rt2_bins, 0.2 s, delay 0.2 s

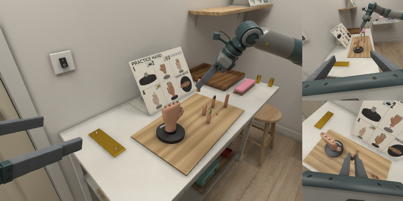R 605 -375 215, 51 20 -83, 37 -93 0, 14. L 610 210 310, 18 -92 -36, -98 -19 0, 128. Base. Camera 257 271 555, 61 -61 -51, -72 -70 -3

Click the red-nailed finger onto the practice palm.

0 133 145 135 128 129 157 254 128 128 128 128 128 128 0 128 128 128
